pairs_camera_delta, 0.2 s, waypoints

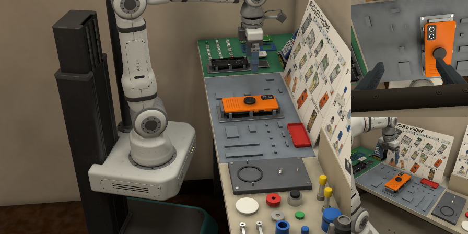R 244 -181 1694, 6 84 55, 4 54 -84, 98. Camera 930, -6 -84 -55

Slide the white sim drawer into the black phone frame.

position x=+1 y=+0 z=+0 rotation rx=+0.1 ry=-0.4 rz=+0.0 grip=+12
